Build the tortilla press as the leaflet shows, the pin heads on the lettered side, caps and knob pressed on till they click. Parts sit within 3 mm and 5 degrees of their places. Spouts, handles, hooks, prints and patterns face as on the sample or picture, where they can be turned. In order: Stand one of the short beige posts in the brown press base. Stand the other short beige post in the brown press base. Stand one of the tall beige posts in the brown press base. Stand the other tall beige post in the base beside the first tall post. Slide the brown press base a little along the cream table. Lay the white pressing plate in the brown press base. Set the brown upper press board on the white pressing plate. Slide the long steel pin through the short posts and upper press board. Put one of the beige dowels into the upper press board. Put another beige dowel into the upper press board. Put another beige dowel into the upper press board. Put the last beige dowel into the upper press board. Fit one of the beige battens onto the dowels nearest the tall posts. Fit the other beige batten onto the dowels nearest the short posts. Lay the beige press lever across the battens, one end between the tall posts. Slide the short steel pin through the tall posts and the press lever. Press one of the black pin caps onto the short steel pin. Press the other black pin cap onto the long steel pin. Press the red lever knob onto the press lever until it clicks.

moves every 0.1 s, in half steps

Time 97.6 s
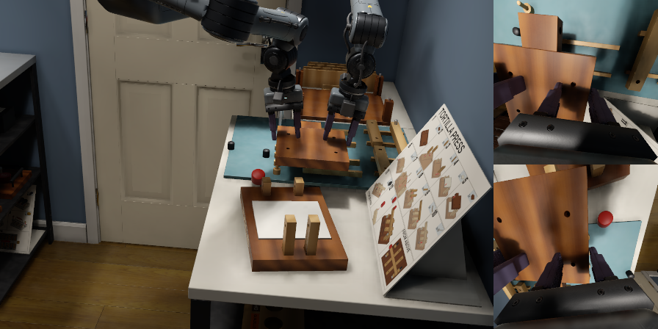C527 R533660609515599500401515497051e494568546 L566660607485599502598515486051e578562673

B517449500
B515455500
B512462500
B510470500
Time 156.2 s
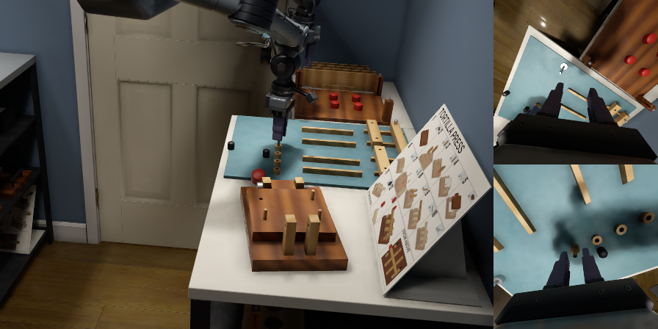C527 R533678649499600500467500406027e507574590 L549642708500600500594500534046e519548769

R500530500
R502516498
hold
hold
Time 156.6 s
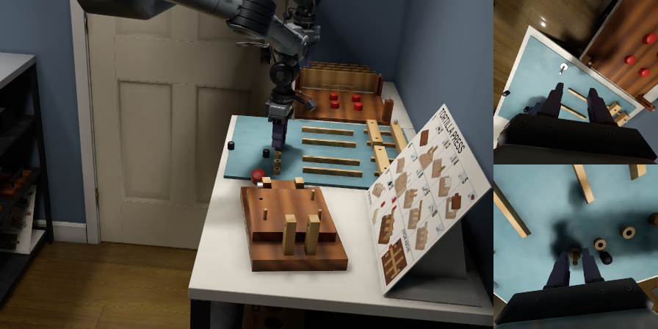C527 R533683649500600500467500406027e506577591 L549642708500600500594500534046e519548769

R500500500500498498473
hold
R500500500500500500500
hold
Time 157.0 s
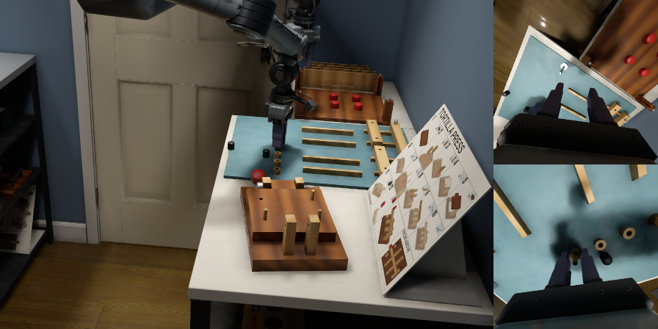C527 R533683649500600500468500405023e506577591 L549642708500600500594500534046e519548769

hold
hold
hold
hold
R500484500
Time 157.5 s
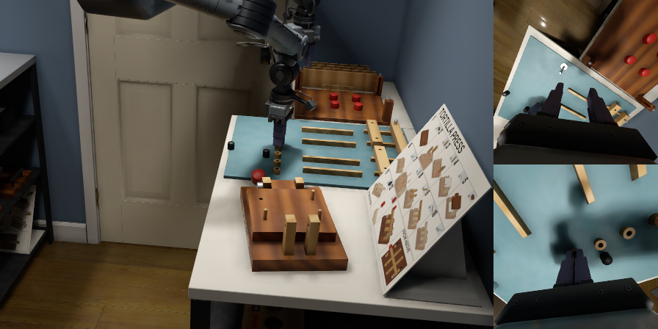C527 R533682649500600500467500405007e506577591 L549642708500600500594500534046e519548769

R500466498
R499450490e506464475
R496444474e507458463
R492456444500502502500e502466438
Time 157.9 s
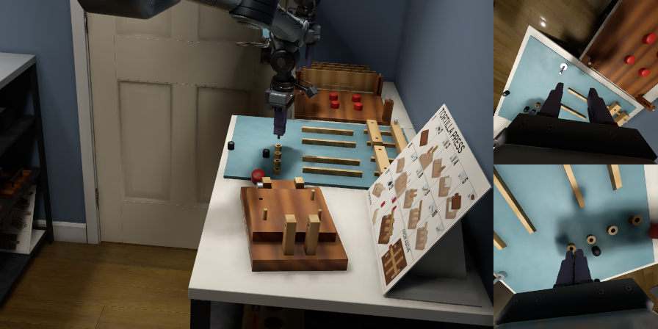C527 R532671645500600500467500406007e508570586 L549642708500600500594500534046e519548769

R488474417500504502500
R485482403
R483488401500502500500
R485488403500504500500
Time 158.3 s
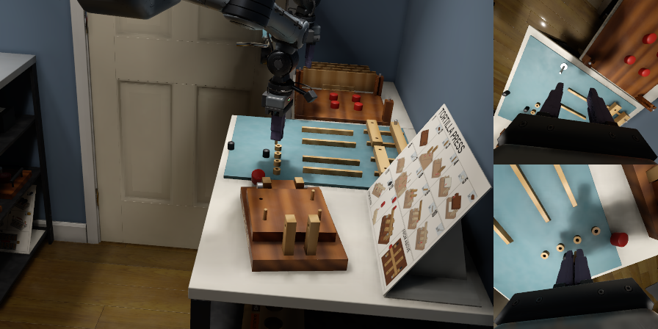C527 R529667624500600500465500406007e505565566 L549642708500600500594500534046e519548769

R485488403
R485488401500502500500
R485488401500504500500e460474423
R485488403
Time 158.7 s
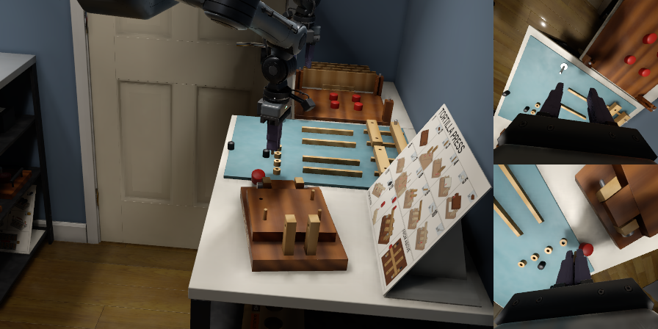C527 R525665602500600500463500407007e496561547 L549642708500600500594500534046e519548769

R485488403500502502500
R485490401500504502500
R485488401
R485488401498502500500
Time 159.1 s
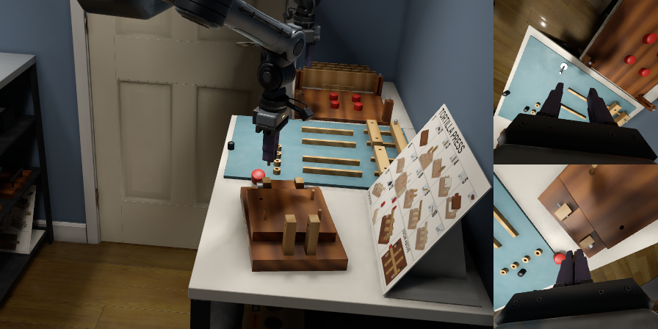C527 R522662583500600501461500408007e484557531 L549642708500600500594500534046e519548769

R485488401498504500500
R485488403e436480450
R485494407500502500500e445484460
R489516429e460498475
